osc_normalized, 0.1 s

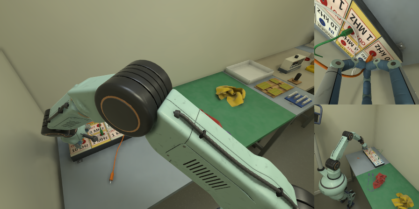R 666 44 90, 39 -29 -87, 21 95 -22, 1, tips 0 -9 133, 5 3 131, -8 6 134. Base. Camera 136 206 671, 43 -62 -66, -81 -58 1

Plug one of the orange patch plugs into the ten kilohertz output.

[0.005, -0.004, -0.009, 0.000, 0.000, 0.000, 1.00, 0.000, 0.000, 0.000, 0.000, 0.000, 0.000, 0.000, 0.000, 0.000, 0.000, 0.000, 0.000]
